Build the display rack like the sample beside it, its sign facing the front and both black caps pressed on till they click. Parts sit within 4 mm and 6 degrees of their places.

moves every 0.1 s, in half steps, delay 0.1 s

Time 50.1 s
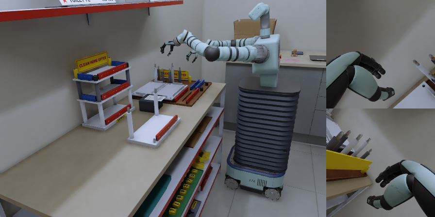C524 R549622761459591497409459494032t512517604i518561606m503561605e652601806 L499591697464591517582540460032t513483605i517439605m503438606e569579615

R426470431
R428470430
R428470430e429472419
R426470431501500502500
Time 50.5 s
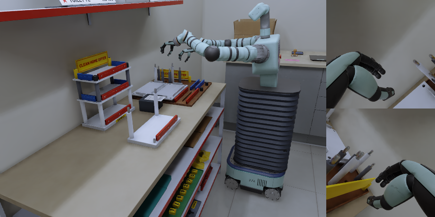C524 R532616746460591497409460494032t512517604i518561606m503561605e634598791 L499591696463591518582540460032t513483605i517439605m503438606e569579615

R426470431
R430470434
R435474440501500502500
R458494460
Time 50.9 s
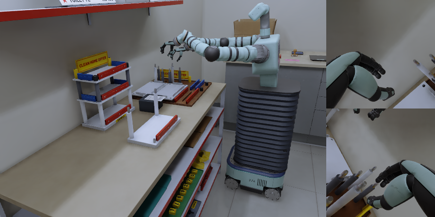C524 R515611730460592497409460493032t512517604i518561606m503561605e621590770 L499591696464591518582540460032t513483605i517439605m503438606e569579615

R484512481
R498512496
hold
hold
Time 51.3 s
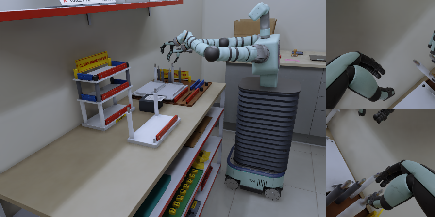C524 R510613726460591497409459493032t512517604i518561606m503561605e618589758 L499591696464591518582540460032t513483605i517439605m503438606e569579615

hold
hold
hold
R505496502
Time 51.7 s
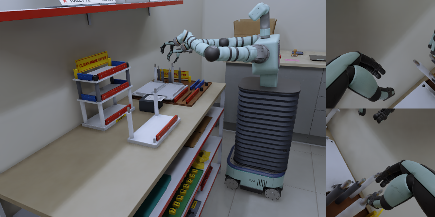C524 R510613726459591497409459493032t512517604i518561606m503561605e618589758 L499591696464591518582541460032t513483605i517439605m503438606e569579615

R506496504
R508496503
hold
hold
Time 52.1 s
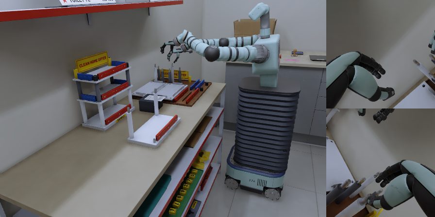C524 R511612727459591497409459493032t512517604i518561606m503561605e618589759 L499591696464591518582540460032t513483605i517439605m503438606e569579615

hold
R505516502
R506534504
R506546504
R505552502499498498500
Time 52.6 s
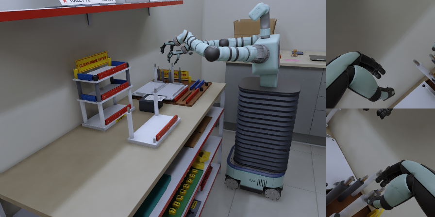C524 R511617727459591497409459493032t512517604i518561606m503561605e618591759 L499591696464591518582541460032t513483605i517439605m503438606e569579615

R506546499
R506536499
R504516500
hold
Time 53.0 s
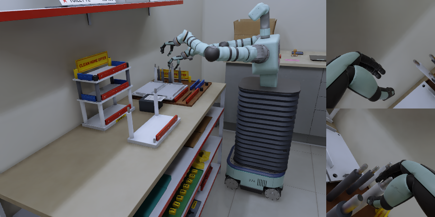C524 R511627727460592497409460493032t512517604i518561606m503561605e619597758 L499591696464591518582540460032t513483605i517439605m503438606e569579615

hold
Rt500503500i500497500m500498500
Rt500506500i500494500m500495500
hold
Rt500505500i500494500m500495500
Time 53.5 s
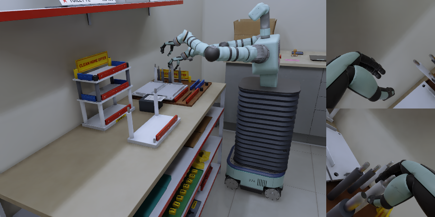C524 R511628727460592497409460493025t513520605i518558606m503559605e619597758 L499591696464591518582540460032t513483605i517439605m503438606e569579615

Rt500504500i500494500m500495500
Rt500499500i500494500m500495500
Rt500501500i500498500m501500500
Rt501507498i499496498m500500499
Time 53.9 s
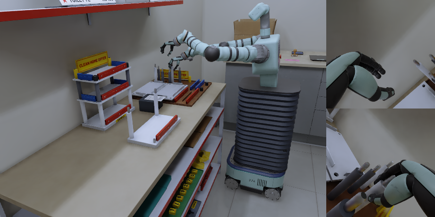C524 R511628727460592497409460493020t512521605i518553606m503554605e619597758 L499591696464591518582541460032t513483605i517439605m503438606e569579615

R505498502t501514497i499494498m500499499
Rt502516496i499492497m500496499
R504494500t501512497i500493498m500497499
R504476500t501509498m500496499
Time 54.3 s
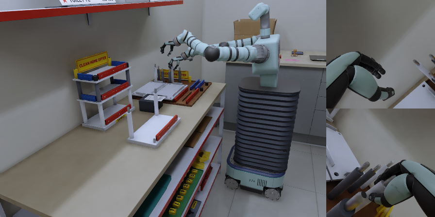C524 R511628727460592497409460493018t513524604i518553606m503555605e619597758 L499591696464591518582540460032t513483605i517439605m503438606e569579615

R507452501 L502498504
R511426504e498462510 L493506517
R515408508e500452518 L480514536
R532408520501498502500t500508497m501494497e509462542 L466526559
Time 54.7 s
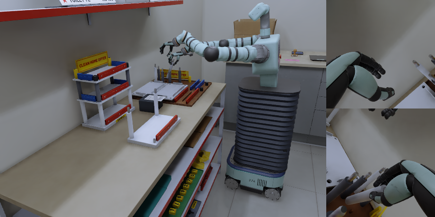C524 R512616727460592497409460493012t513527604i518548604m503555605e618593760 L497593699464591518582540460032t513483605i517439605m503438606e568580617

R552420533500494500500t500509497e519474566 L455536576
R569444546498492501500m501493497e534490588 L451540582
R582468554498492501500t500510497i499497499m500492497 L450540585
R586482554500492500500 L452536579
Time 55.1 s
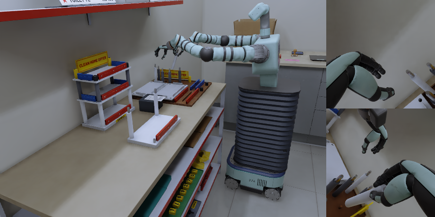C524 R523602735459591495410459489011t514528604i518547604m504555605e623587775 L486602715464592517583540460032t513483605i517439605m503438606e565584636

R585492552500492500500t499510497 L457534572
R585494552499490498500 L472534547
R587494555499490498500 L490534520
R589494555499490498500 L500522504
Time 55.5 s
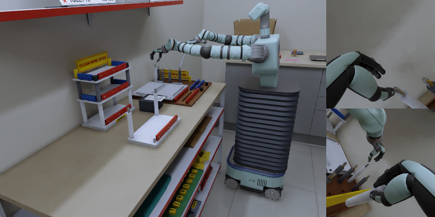C524 R541600747459591492411458483010t514528604i517547604m503554605e636589794 L477610728464592517582540460032t513483605i517439605m503438606e569585662

R589492555501490497500 L504506498501498502500
R589494555502490499500
R587494555500490500500
R584494554499490498500
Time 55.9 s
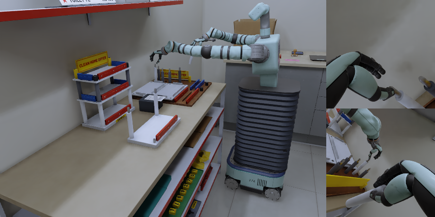C524 R561599759460591490412458477010t513528604i517547604m503554605e655589809 L477612729463591517582540460032t513483605i517439605m503438606e570586666

R581494552499492498500
R567496541499494498500
R546496526500494500500
R524496513t498510497i500498500m501492497 L505498493
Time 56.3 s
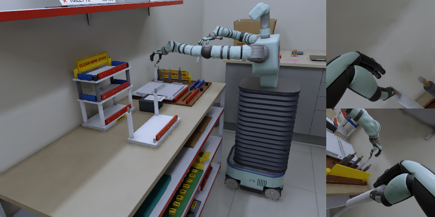C524 R577598770460591488413458472010t513528604i517547604m503554605e674586817 L477612729463591517582541460032t513483605i517439605m503438606e570586666

Rt497506498i501501500m501493497
Rt497505498
Ri500501500
Rt499504499i500498500m501495498
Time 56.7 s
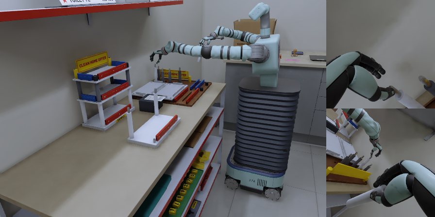C524 R578598771460591487414458471012t512527604i518548604m503554605e678586818 L477613729463591517582541460032t513483605i517439605m503438606e570586666

R504496498t499503500i500499501m501496499
Ri500499500
R501498497t500504499m500496499 L510496493
Rt500506499i500499500m500495499
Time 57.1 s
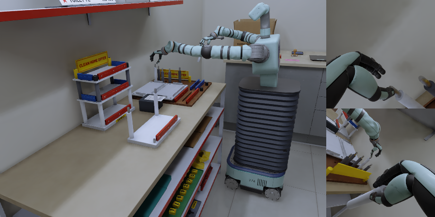C524 R578598771460591487414458471012t511526604i518547604m504554605e678586818 L477612729463591517582541460032t513483605i517439605m503438606e570586666

R500496496
hold
hold
L505514496
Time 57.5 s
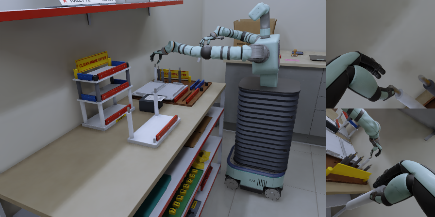C524 R578598771461591487414459471012t512526605i518546605m504554606e678586818 L477612729463591517582541460032t513483605i517439605m503438606e569586664

L502534495
L502546495
L505552497
L505546497
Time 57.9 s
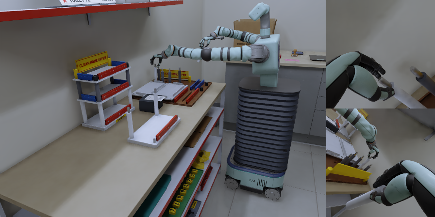C524 R578598771461591487414459471012t512526605i518546605m504554606e678586818 L477621729463591517582540460032t513483605i517439605m503438606e570590664

L506536495
L507518496
Rt501505499m500494498
hold
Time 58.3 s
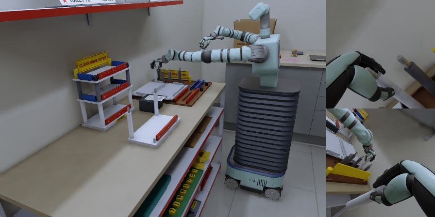C524 R578598771461591487414459471012t512526605i518546605m504554606e678586818 L477628729463591517582541460032t513483605i517439605m503438606e571594666

L506496495
Lt500497500i500503500m500504500
Lt500495500i500505500m500506500
hold
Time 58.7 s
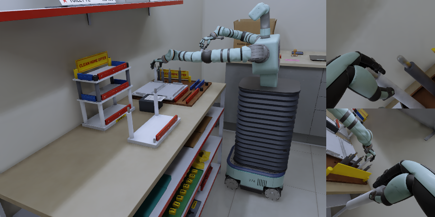C524 R578598771461591487414458471011t513526605i518546605m503554606e678586818 L477628729463591517582541460029t513482605i517440605m503440606e571594666

Lt500495500i500505500m500506500
Rt500507498i500499499 Lt500496500i500505500m500506500
Rt500508497i500498498m500494497 Lt500498500i500505500m500506500
Rt500509497 Lt499501500i500505500m500500499
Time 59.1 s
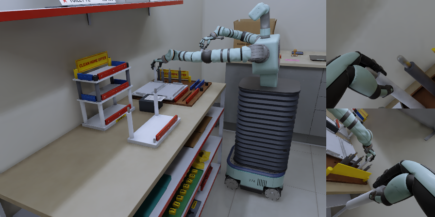C524 R578598771461591487414458471011t513526605i518546604m503554606e678586818 L477628729463591517582541460020t513478605i517446605m503446606e571594666

Rt499509497i499497499m500492497 Lt500496499i500502499m501502498
Ri499498500 Lt500490497i500504498m501504498
Lt501485496i500505498m501506498
L506492495t501489497i500504499m500505499
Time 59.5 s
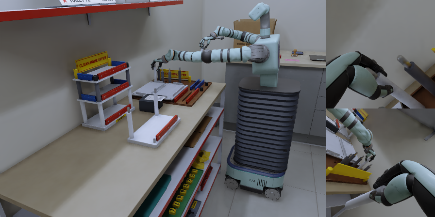C524 R578598771461591487414458471005t513530603i517544603m503550604e678586818 L477628729463591517582540460018t513478604i518448605m504446605e571594666

Rt501503499m500500501 L506474495
Rt501503500i500498500m500501501 L508452494
Rt501498502i501500502m500499502 L512446488
Rm500497501 L510468488t500491498i500505498m500505498
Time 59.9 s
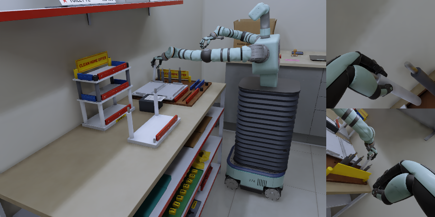C524 R578598771460591487414458471000t513534602i517544604m503547604e678586818 L477622728463591517582541460015t514475604i518448605m503447606e570592664

Rt500500502i501498501 Lt500490497i500505498m500506497
Rt500502501i500497500m500496500 L505498497t500488497i500506498
Rt500504500
Rt500503499i499496499m500499500
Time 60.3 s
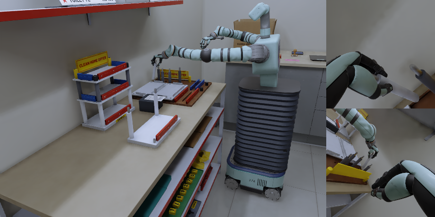C524 R578598771461591487414459471000t513533605i518543606m503544605e678586818 L478620727463591517582541460014t514475604i518449604m503447605e569591661

Rt501509497i499493498m500497499 Lm501506498
Rt501511496i499492497m500497499
Rt501504499i500497499m500499500
hold
